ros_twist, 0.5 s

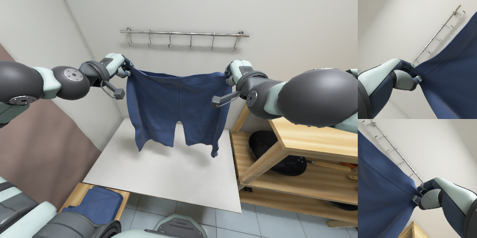R 521 -92 595, 68 6 -73, 73 7 68, 0, tips 14 42 101, 19 53 106, 2 51 106, -10 44 103. L 519 247 596, 68 -7 -73, -72 9 -69, 0, tips 14 -44 99, 20 -51 105, 5 -48 105, -10 -43 102. Base. Head 9 46. Camera 135 12 790, 69 10 -72, 15 -99 0

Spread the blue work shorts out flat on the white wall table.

right_twist: {linear: {x: 0.108, y: -0.004, z: 0.216}, angular: {x: 0.05, y: -0.62, z: -0.02}}
right_gripper: {position: 0.000}
right_thumb: {thumb_x: -0.001, thumb_y: 0.002, thumb_z: -0.002}
right_index: {index_x: 0.000, index_y: 0.000, index_z: 0.000}
right_middle: {middle_x: 0.000, middle_y: 0.000, middle_z: 0.000}
right_ring: {ring_x: 0.000, ring_y: 0.000, ring_z: 0.000}
left_twist: {linear: {x: 0.106, y: -0.001, z: 0.217}, angular: {x: -0.07, y: -0.60, z: -0.01}}
left_gripper: {position: 0.000}
left_thumb: {thumb_x: 0.000, thumb_y: 0.000, thumb_z: 0.000}
left_index: {index_x: 0.000, index_y: 0.000, index_z: 0.000}
left_middle: {middle_x: 0.000, middle_y: 0.000, middle_z: 0.000}
left_ring: {ring_x: 0.000, ring_y: 0.000, ring_z: 0.000}
cmd_vel: {linear: {x: 0.000, y: 0.000}, angular: {z: 0.000}}
head: {pan: 0.00, tilt: 0.00}
